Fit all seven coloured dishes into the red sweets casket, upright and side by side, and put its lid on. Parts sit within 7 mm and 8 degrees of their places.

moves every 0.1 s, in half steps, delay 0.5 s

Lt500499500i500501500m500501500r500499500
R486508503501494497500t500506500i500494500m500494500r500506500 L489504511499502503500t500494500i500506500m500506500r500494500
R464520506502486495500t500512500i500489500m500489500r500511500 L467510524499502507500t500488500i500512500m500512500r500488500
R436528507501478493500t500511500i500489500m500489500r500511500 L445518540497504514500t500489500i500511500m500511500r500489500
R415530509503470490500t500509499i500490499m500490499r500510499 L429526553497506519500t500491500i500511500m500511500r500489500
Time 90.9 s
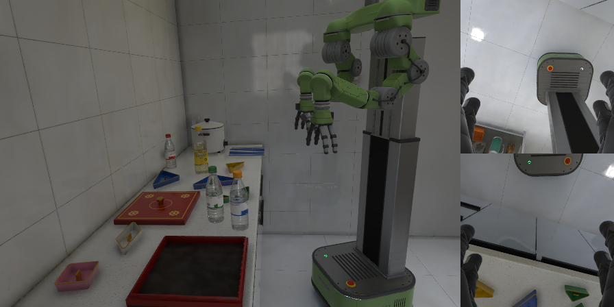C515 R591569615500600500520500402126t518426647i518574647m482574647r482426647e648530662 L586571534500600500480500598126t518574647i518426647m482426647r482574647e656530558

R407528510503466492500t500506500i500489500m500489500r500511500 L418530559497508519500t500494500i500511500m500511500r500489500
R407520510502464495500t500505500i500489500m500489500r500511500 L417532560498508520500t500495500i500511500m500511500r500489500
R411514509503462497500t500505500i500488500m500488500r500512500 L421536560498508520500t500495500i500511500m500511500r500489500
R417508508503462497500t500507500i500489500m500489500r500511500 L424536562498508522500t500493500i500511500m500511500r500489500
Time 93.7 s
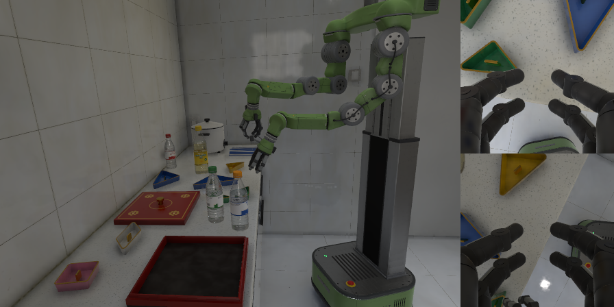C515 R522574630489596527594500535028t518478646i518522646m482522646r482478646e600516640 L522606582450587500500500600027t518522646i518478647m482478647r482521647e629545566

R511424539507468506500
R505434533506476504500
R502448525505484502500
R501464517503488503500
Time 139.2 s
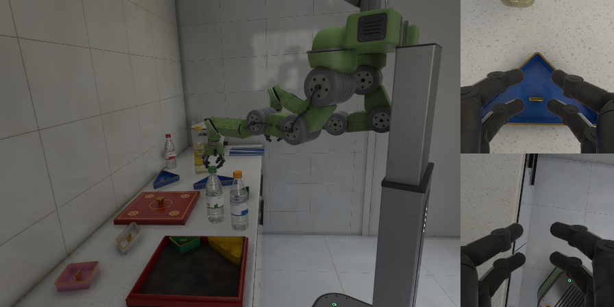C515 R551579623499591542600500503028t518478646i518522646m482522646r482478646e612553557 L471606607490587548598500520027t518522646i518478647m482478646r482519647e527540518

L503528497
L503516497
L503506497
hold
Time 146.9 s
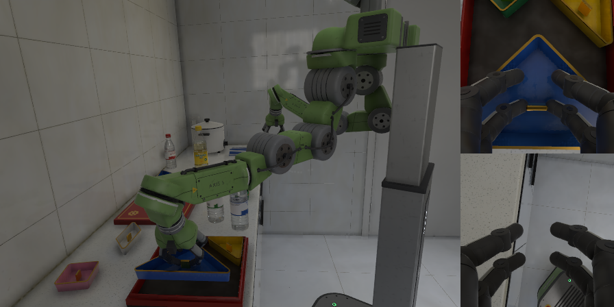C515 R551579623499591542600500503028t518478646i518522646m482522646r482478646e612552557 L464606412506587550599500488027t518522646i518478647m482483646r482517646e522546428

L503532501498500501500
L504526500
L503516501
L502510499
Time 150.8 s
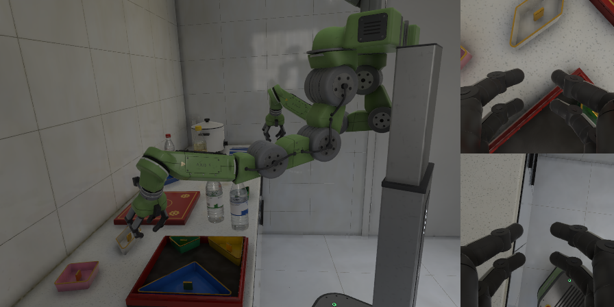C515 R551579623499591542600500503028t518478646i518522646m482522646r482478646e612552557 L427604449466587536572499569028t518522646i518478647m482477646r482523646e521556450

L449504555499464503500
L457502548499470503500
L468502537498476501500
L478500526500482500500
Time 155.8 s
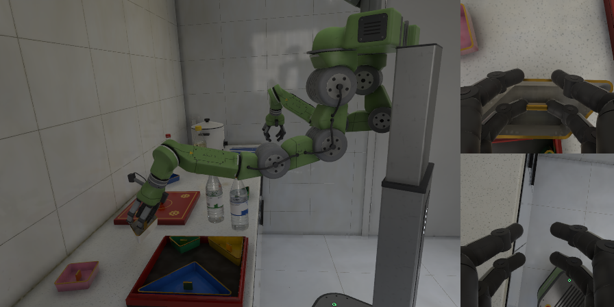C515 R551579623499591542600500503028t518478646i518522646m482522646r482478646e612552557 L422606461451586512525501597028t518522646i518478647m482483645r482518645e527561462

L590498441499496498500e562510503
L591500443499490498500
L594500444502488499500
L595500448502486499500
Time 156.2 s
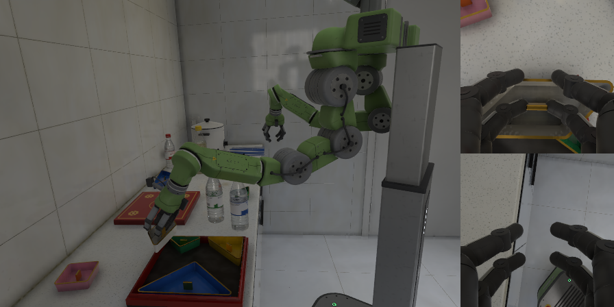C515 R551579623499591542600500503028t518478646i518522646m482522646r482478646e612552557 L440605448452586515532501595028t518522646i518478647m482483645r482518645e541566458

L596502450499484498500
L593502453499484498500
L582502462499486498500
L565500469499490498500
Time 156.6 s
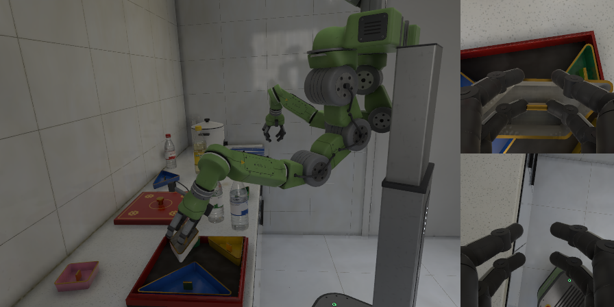C515 R551579623499591542600500503028t518478646i518522646m482522646r482478646e612552557 L458605435451586513528501596028t518522646i518478647m482483645r482518645e555568459

L545500479499492498500
L531500485
L517500493
L507500497502498499500
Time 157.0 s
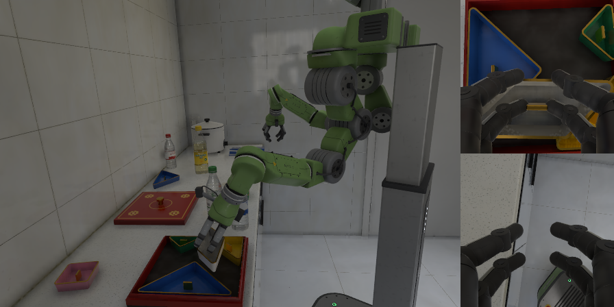C515 R551579623499591542600500503028t518478646i518522646m482522646r482478646e612552557 L478605424450586508517500599028t518522646i518478647m482483645r482518645e567569464

hold
L502498499500500500500
L502502499
L502526499498500501500
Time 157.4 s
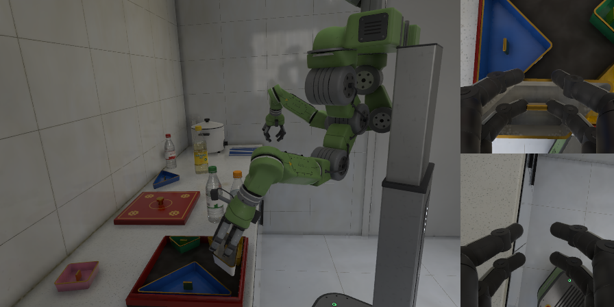C515 R551579623499591542600500503028t518478646i518522646m482522646r482478646e612552557 L486606420450587505512501599028t518522646i518478647m482483645r482518645e572568467

L500550500
L500552500
R502498499 L502542499
L504534498
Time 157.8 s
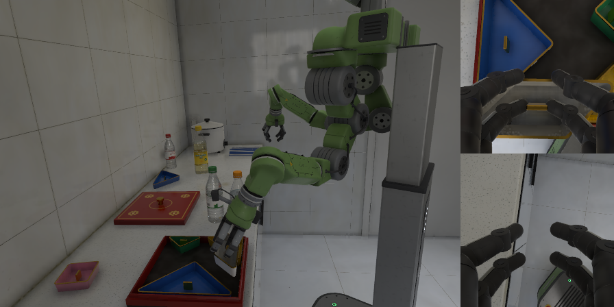C515 R551579623499591542600500503028t518478646i518522646m482522646r482478646e612552557 L486606419450587505512500599028t518522646i518478647m482483645r482518645e572568467

L504528498
L502518499498500501500
L503512501
hold
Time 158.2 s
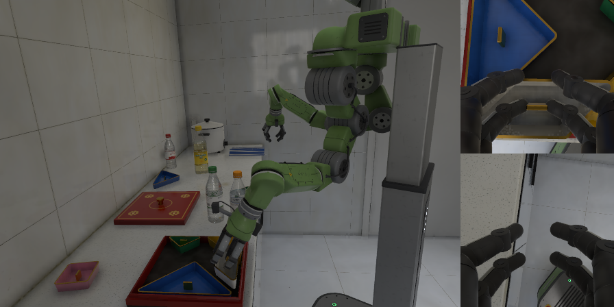C515 R551579623499591542600500503028t518478646i518522646m482522646r482478646e612552557 L486615419450587505512501599028t518522646i518478647m482483645r482518645e573571468

hold
hold
hold
L502500499
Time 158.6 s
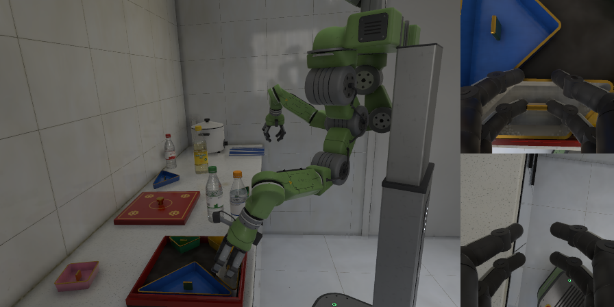C515 R551579623499591542600500503028t518478646i518522646m482522646r482478646e611552557 L486621419450587505512501599028t518522646i518478647m482483645r482518645e573573468

hold
L502500499
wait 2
Lm500492500r500508500
Lm500490499r500510499
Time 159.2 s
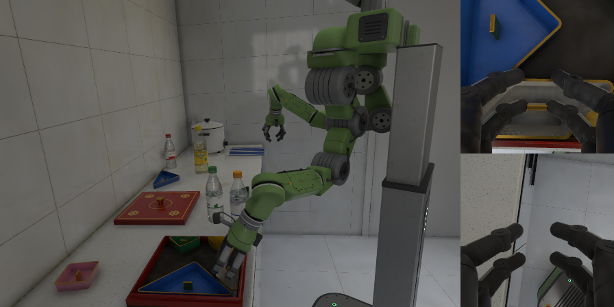C515 R551579623499591542600500503028t518478646i518522646m482522646r482478646e611552557 L486622419450587504512502599028t518522646i518478647m482483645r482518645e574573469

Lr500510499
Lm500495500r500505500
Lm500502501r500499501
Lm500504501r500495502
Lr500492502
Lr500496501
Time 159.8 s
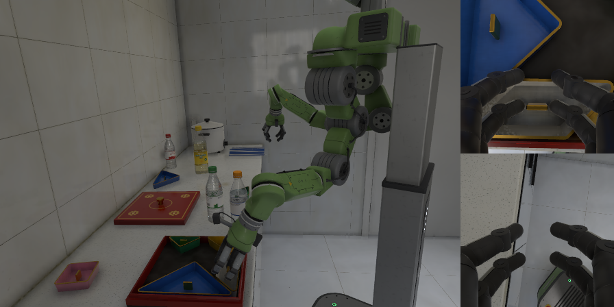C515 R551579623499591542600500503028t518478646i518522646m482522646r482478646e611552557 L486622419450587504512502599028t518522646i518478647m482476645r482524645e574573469

L502500499m500501500r500499500
Lr500502499
hold
hold
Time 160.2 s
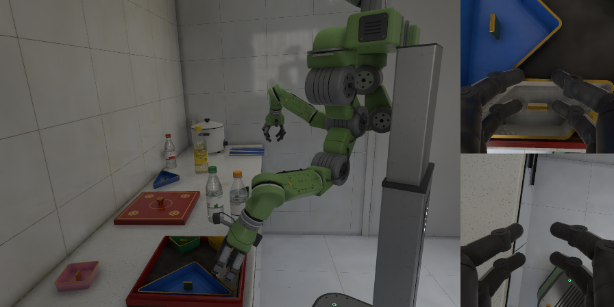C515 R551579623499591542600500503028t518478646i518522646m482522646r482478646e611552557 L486622419450587504512502599027t518522646i518478647m482476645r482523646e574573469

L502474499
L498448496500498500500
L481434480500492500500
L463436461500486500500m500501501r500501501
L445450445500484500500e445492449
L434470434502484499500e434494440
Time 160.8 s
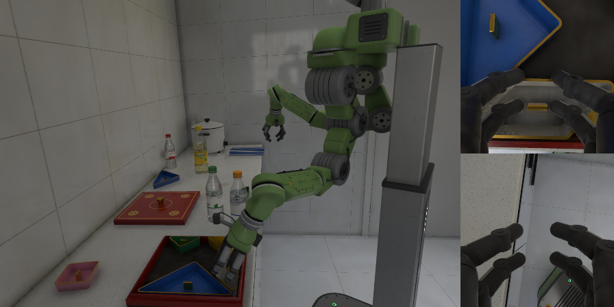C515 R551579623499591542600500503028t518478646i518522646m482522646r482478646e611552557 L486622419450587504512502599027t518522646i518478647m482478645r482522646e574573469

Re498500501 L431482431502484499500e433492441
L428484430501482502500
L428488430499482503500
L431490431498482501500
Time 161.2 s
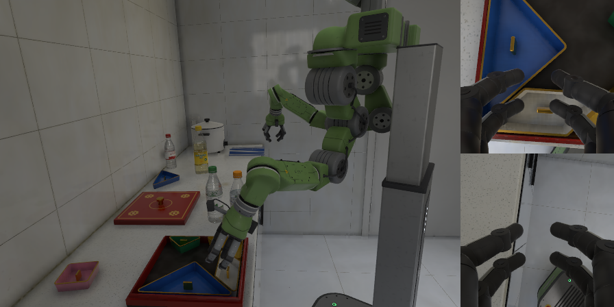C515 R551579623499591542600500503028t518478646i518522646m482522646r482478646e611552557 L482610415450587501506502600028t518522646i518478647m482478646r482522646e569570465

L433494430498482501500
L430498429499482503500
L431502431499482503500
L431502433499482503500
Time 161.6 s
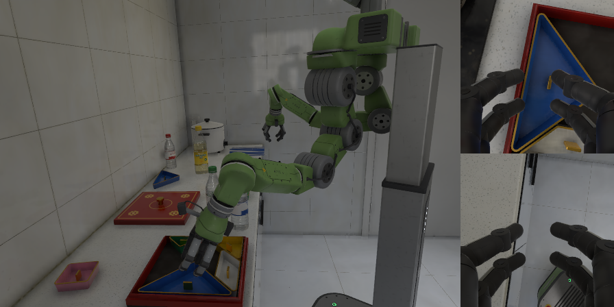C515 R551578623499591542600500503028t518478646i518522646m482522646r482478646e611553558 L466605401451587497494500600028t518522646i518478647m482479646r482523647e554568452

L442504444498486501500
L456504455498488501500
L470502469
L483500479497494503500
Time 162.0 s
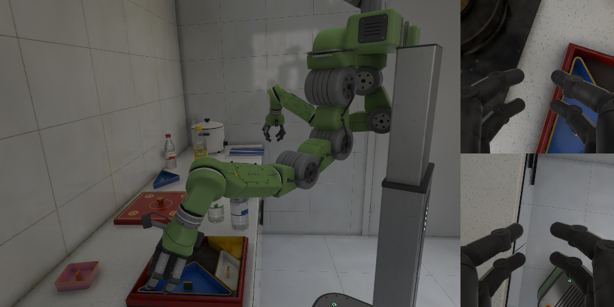C515 R551579623498591542600500503028t518478646i518522646m482522646r482478646e611553557 L450605386452587491481500598028t518522646i518478647m482479646r482523647e539562440

L494500490
hold
hold
hold
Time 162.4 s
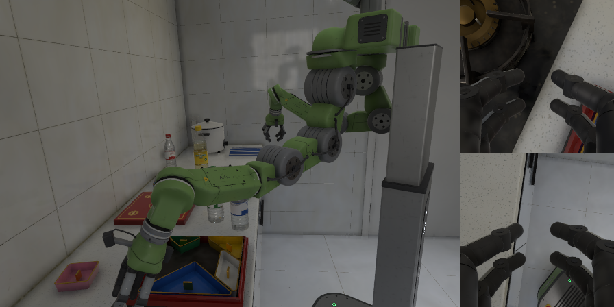C515 R551578623499591542600500503028t518478646i518522646m482522646r482478646e611553557 L437606374453587486470499596028t518522646i518478647m482479646r482523647e527555430

B503502495
B512508482
B524516464
B535522449
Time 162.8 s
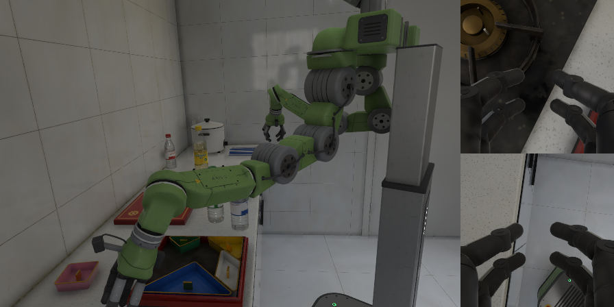C515 R551579623499591542600500503028t518478646i518522646m482522646r482478646e611553557 L434606371453587484468500595028t518522646i518478647m482479646r482523647e524553429

B541525441
B542526440
B536523447
B527517460
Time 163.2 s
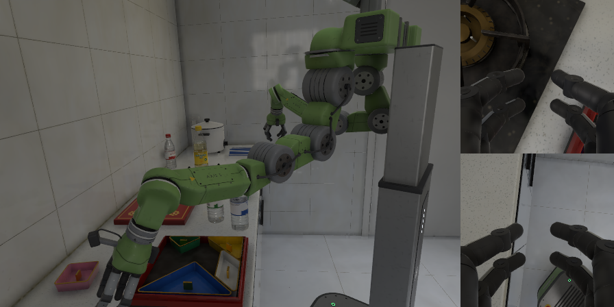C515 R554578625500590543600501499028t518478646i518522646m482522646r482478646e610553558 L427605377451586486471500596028t518522646i518478647m482479646r482523647e521553431

B514509478
hold
hold
hold
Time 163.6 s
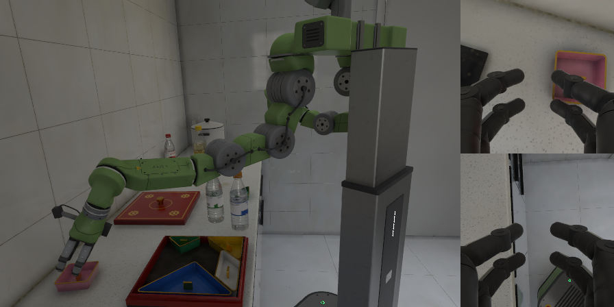C515 R554579638508591542598500482028t518478646i518522646m482522646r482478646e602553561 L388607415451587494488500599028t518522646i518478647m482479646r482523647e493553451

hold
hold
hold
hold
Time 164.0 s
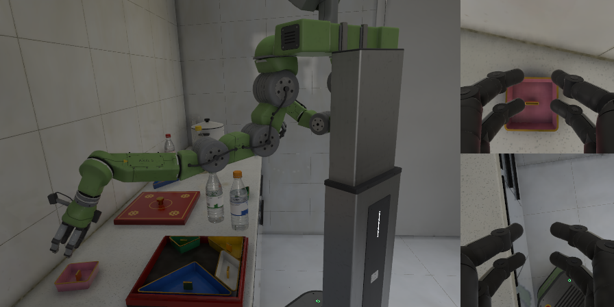C515 R558579641510591541597500476028t518478646i518522646m482522646r482478646e599553562 L379606429450586497494500600028t518522646i518478647m482479646r482523647e482554461

hold
hold
L504500498
L505524496
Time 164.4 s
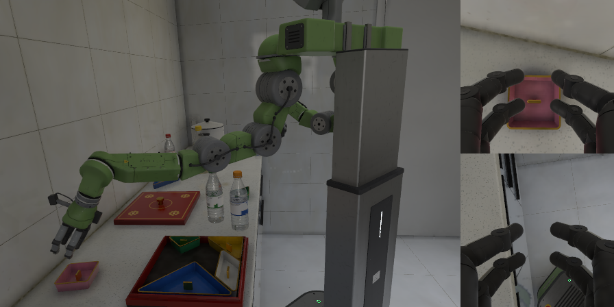C515 R558579641510591541597500476028t518478646i518522646m482522646r482478646e599553563 L379606429450587497494500600028t518522646i518478647m482479646r482523647e481553461

L506546493
L508554493
L506552493
L506546498
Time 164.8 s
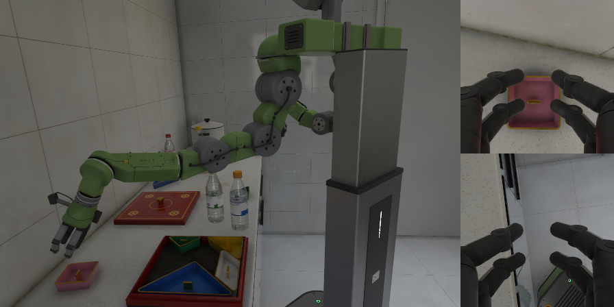C515 R558578641510591541597500476028t518478646i518522646m482522646r482478646e599553562 L379606428450586497494500600028t518522646i518478647m482479646r482523647e481553461

L504536500
L504524500
L503514501
hold
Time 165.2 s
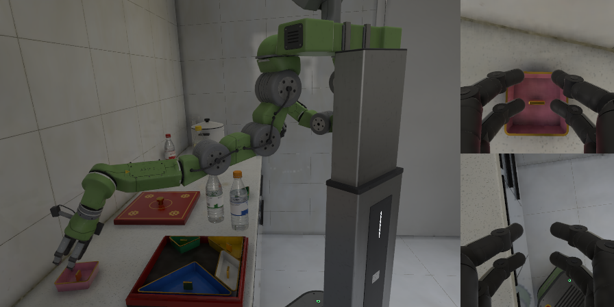C515 R558579641510591541597500476028t518478646i518522646m482522646r482478646e599553563 L380616427450587497494500600028t518522646i518478647m482479646r482523647e481556460

hold
Lm500500501
hold
Lr500491500
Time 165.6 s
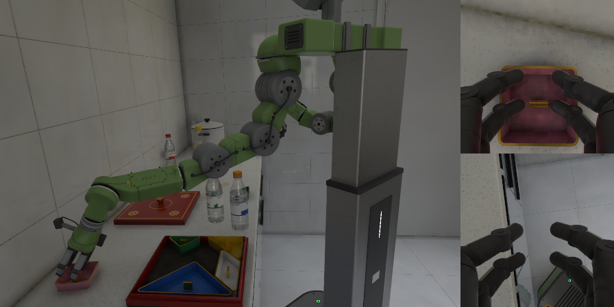C515 R558578641510591541597500476028t518478646i518522646m482522646r482478646e599553563 L380623427450587497494500600028t518522646i518478647m482479646r482523647e481558460

Lr500483494
Lm500511499r500483494
Lm500516495r500494499
Lr500484492
Lr500482492
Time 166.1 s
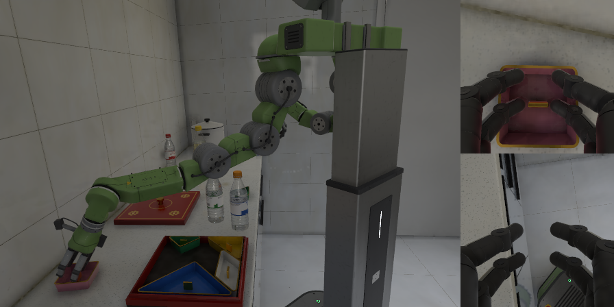C515 R558579641510591541597500476028t518478646i518522646m482522646r482478646e599553562 L380624427450587497494500600028t518522646i518478647m482479647r482523647e481558460

Lm500513495r500481491
Lm500515495r500483492
hold
hold
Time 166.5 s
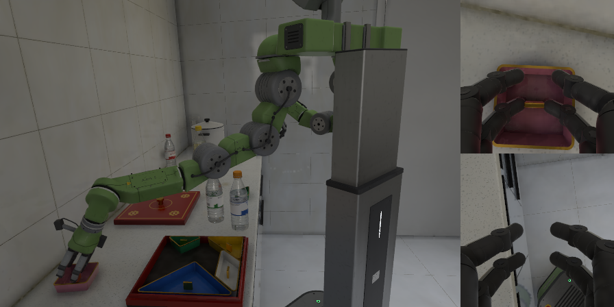C515 R558579641510591541597500476028t518478646i518522646m482522646r482478646e599553563 L380624427450587497494500600028t518522646i518478647m482480648r482516646e481558460

hold
hold
hold
hold
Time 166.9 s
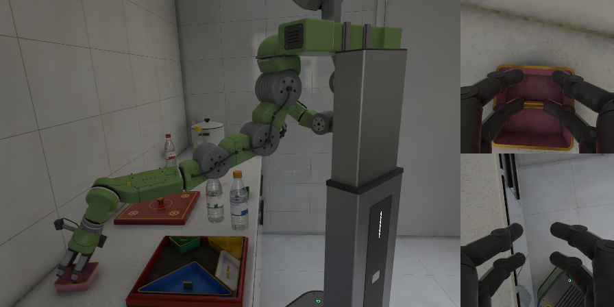C515 R558579641510591541597500476028t518478646i518522646m482522646r482478646e599553563 L380624427450587497494500600028t518522646i518478647m482479648r482514644e481558460

L502468499
L504438500
L514412497500504500500
L532404493502508499500
L559410485500510500500
L585432480500510500500
L599446483502504499500
L604452490502498499500
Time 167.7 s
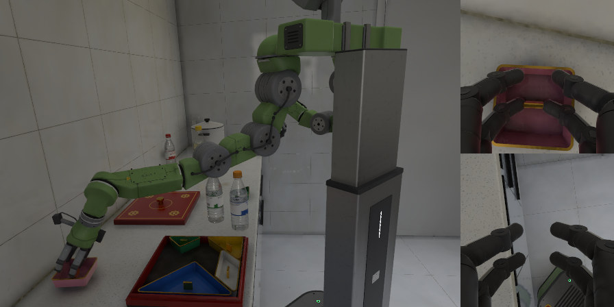C515 R558578641510591541597500476028t518478646i518522646m482522646r482478646e599553563 L380618427450586497494500600028t518522646i518478647m482479648r482514644e482557461

L605460502501490497500
L607466514501482497500e573516537
L607472523501476497500e580520547
L607480530501472497500e580522554
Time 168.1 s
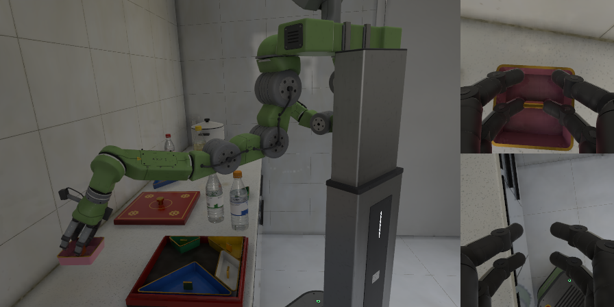C515 R558579641510591541597500476028t518478646i518522646m482522646r482478646e599553562 L391600424449586499500501600028t518522646i518478647m482479648r482514644e491556461

Re500500500 L609492533501470497500e584528556
L608504536501468497500e587524559
L605518539502464499500e593516563
Re500500500 L600532543502464499500e592522562
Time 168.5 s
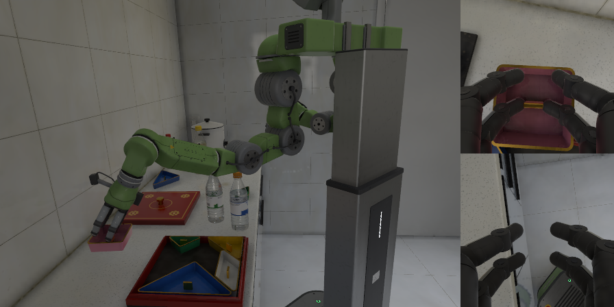C515 R558579641510591541597500476028t518478646i518522646m482522646r482478646e599553563 L413591424449586496493500600028t518522646i518478647m482479648r482514644e507559467

Re502498499 L594544544501464497500e589534554
Re503498501 L585552545501466497500e584538546
Re500500500 L572552538501470497500e573534535
Re501500502 L555544529502476499500e559526521
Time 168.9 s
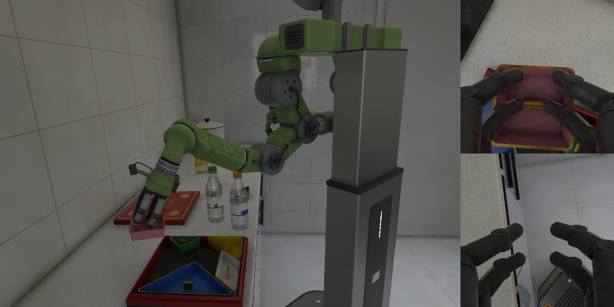C515 R558578641510591541597500476028t518478646i518522646m482522646r482478646e599553563 L436589431451586485471500596028t518522646i518478647m482479648r482514644e526565479

L539532521502484499500e539516512
L525520514501490497500e526510506
L513508505499494498500
L505502502
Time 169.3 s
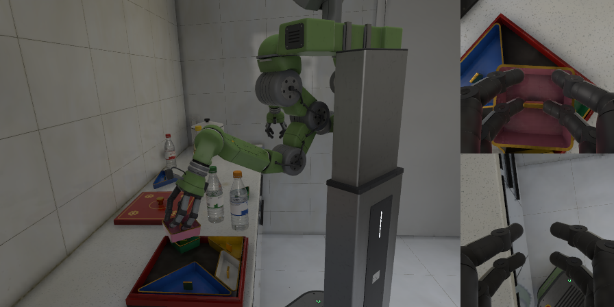C515 R558579641510591541597500476028t518478646i518522646m482522646r482478646e599553563 L456598439457586473447500585028t518522646i518478647m482479648r482514644e546571490

hold
L502500499502500499500
hold
hold
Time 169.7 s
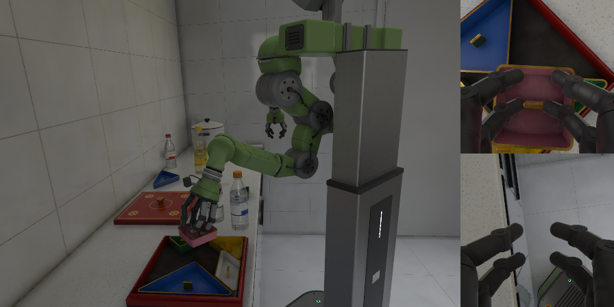C515 R558579641510591541597500477028t518478646i518522646m482522646r482478646e599553563 L465605444461586468436500577028t518522646i518478647m482479648r482514644e556575494

hold
hold
L501500497
L499502498
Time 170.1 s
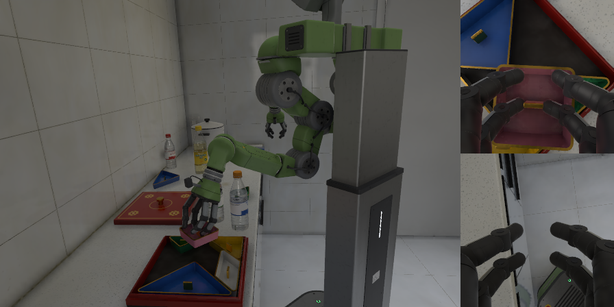C515 R558579641510591541597500477028t518478646i518522646m482522646r482478646e599553563 L465605445462587467435500576028t518522646i518478647m482479648r482514644e556575494

hold
hold
hold
L502524499497500499500
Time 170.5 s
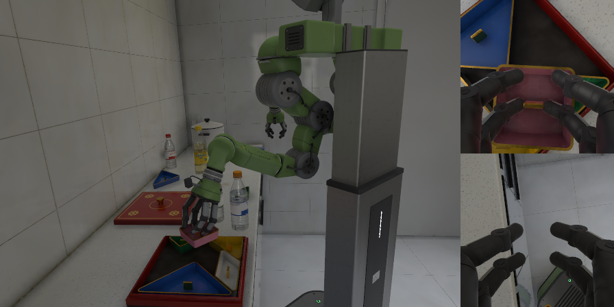C515 R558579641510591541597500476028t518478646i518522646m482522646r482478646e599553563 L465605444462587468435500576028t518522646i518478647m482479648r482514644e556575494

L502546499
L502550499497500499500
L502540499
L502534499
L502528499
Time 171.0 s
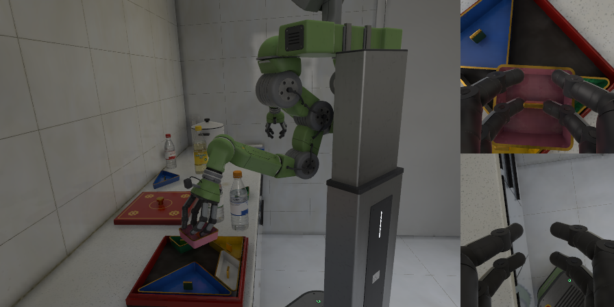C515 R558579641510591541597500476028t518478646i518522646m482522646r482478646e599553563 L465606444462587468435500576028t518522646i518478647m482479648r482514644e556575494

L502520499
L502514499
hold
hold
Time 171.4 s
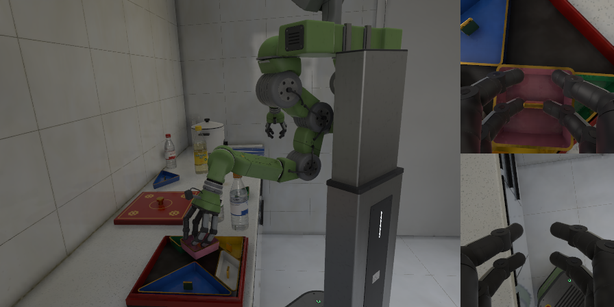C515 R558579641510591541597500476028t518478646i518522646m482522646r482478646e599553563 L465616444463586466435502576028t518522646i518478647m482479648r482514644e558577494

hold
Lm500497500r500508500
Lm500496500r500509499
Lm500495500r500508498
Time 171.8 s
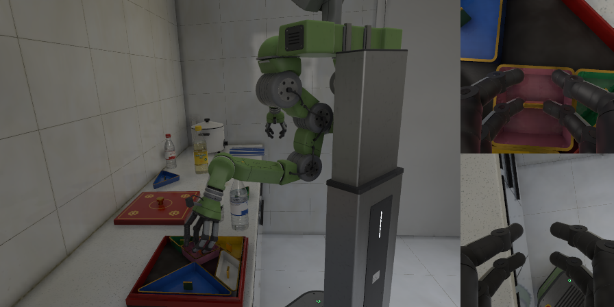C515 R558579641510591541597500476028t518478646i518522646m482522646r482478646e599553563 L465621444463586466435502576028t518522646i518478647m482479648r482514644e559578494

Lm500497500r500510499
Lm500501500r500508501
Lr500505503
L500502500m500503500r500496503
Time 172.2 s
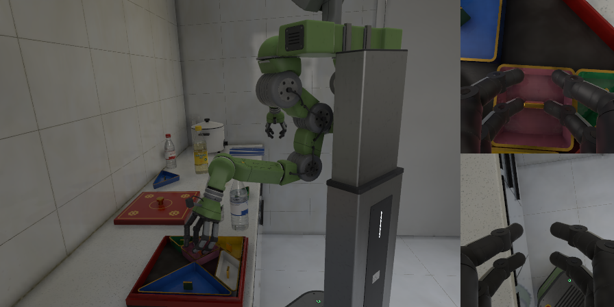C515 R558579641510591541597500476028t518478646i518522646m482522646r482478646e599553563 L465621444463586466435502576028t518522646i518478647m482478648r482516644e559578494

Lr500492502
Lm500501500r500492502
Lr500491501
Lr500495500
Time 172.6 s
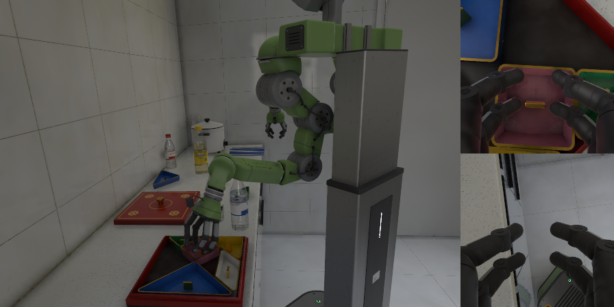C515 R558579641510591541597500476028t518478646i518522646m482522646r482478646e599553563 L465621444463586466435502576028t518522646i518478647m482475648r482522643e559578494

Lr500499498
Lm500498500r500506499
Lm500497500r500510499
Lr500512500
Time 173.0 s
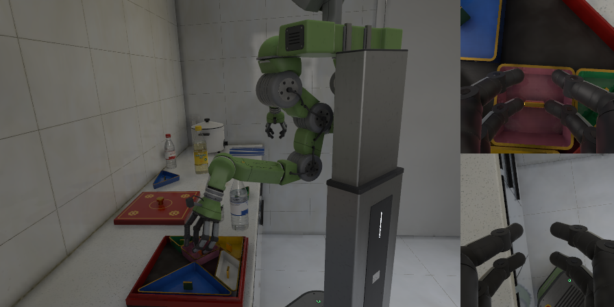C515 R558579641510591541597500476028t518478646i518522646m482522646r482478646e599553563 L465621445463586466435502576028t518522646i518478647m482477648r482516646e559578494

Lr500514501
Lm500501500r500515503
Lr500509503
Lr500502503
Lr500497502
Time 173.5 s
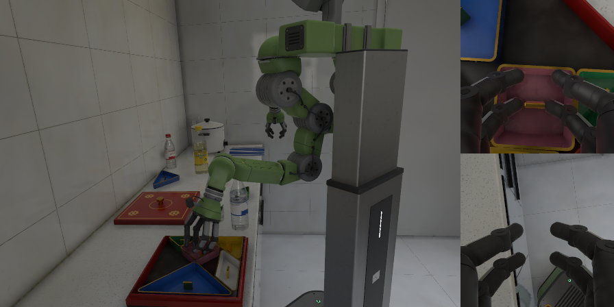C515 R558579641510591541597500476028t518478646i518522646m482522646r482478646e599553563 L465621444463586466435502576028t518522646i518478647m482476648r482517645e559578494

Lr500493502
Lr500491501
Lr500490499
Lr500494497
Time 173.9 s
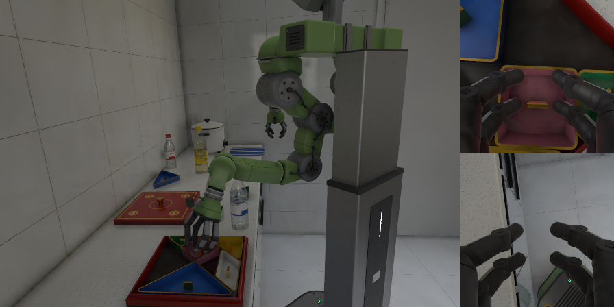C515 R558579641510591541597500477028t518478646i518522646m482522646r482478646e599553563 L465620444463586466435502576028t518522646i518478647m482476648r482526646e559578494

Lr500502497
Lr500508498
Lr500508498
Lm500499500r500510499
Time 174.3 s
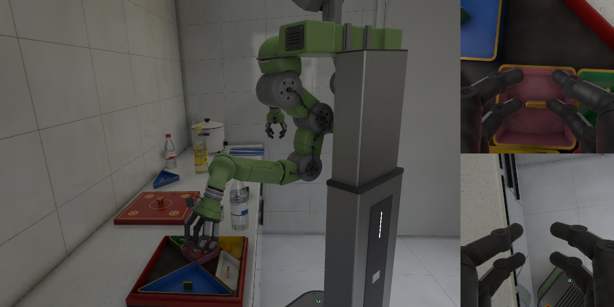C515 R558579641510591541597500476028t518478646i518522646m482522646r482478646e599553563 L465621445463586466435502576028t518522646i518478647m482476648r482518648e559578495

L500486500m500502499r500503502
L500460500r500502503
L493434488500504500500
L479418470500510500500r500498500
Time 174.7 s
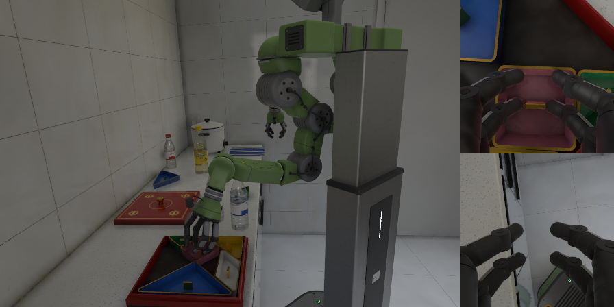C515 R558579641510591541597500476028t518478646i518522646m482522646r482478646e599553563 L465621444463586466435502576028t518522646i518478647m482476648r482519645e559578494

L465416452500514500500
L453424439502518499500
L443428441502520499500
L436424455500520500500e413484445
